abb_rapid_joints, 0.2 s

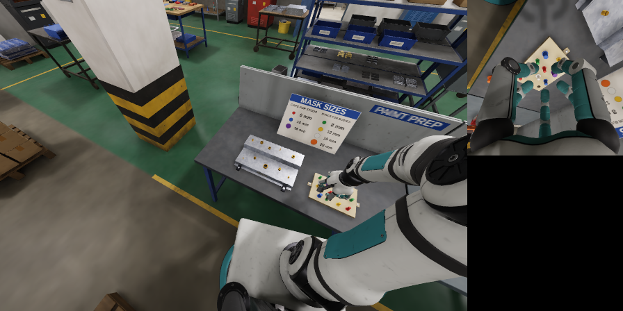R joints 25 5 140 -1 22 -1, 414 -164 189, 20 -10 -97, 90 -38 23, 45, tips 0 -31 147, 29 -10 146, 18 25 146, -18 25 146, -29 -10 147. Torso joints 789. Base. Camera 12 204 866, 57 14 -81, 24 -97 0
MoveAbsJ [24.7,5.1,140.0,-0.9,21.8,-1.1], vmax, fine, tool0;
g_MoveTo 45.3;
Set_thumb [0.0,-30.7,146.5];
Set_index [29.4,-9.7,146.3];
Set_middle [18.0,24.8,146.3];
Set_ring [-18.0,24.7,146.4];
Set_little [-29.4,-9.5,146.8];
Set_torso [788.8];
Set_base [0.0,0.0,0.0];

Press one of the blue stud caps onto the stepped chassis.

MoveAbsJ [25.4,5.4,139.9,-0.7,20.0,6.2], vmax, fine, tool0;
g_MoveTo 45.7;
Set_index [29.0,-9.5,146.2];
Set_middle [17.7,25.3,146.0];
Set_ring [-18.7,25.1,146.1];
Set_little [-29.8,-9.6,146.1];
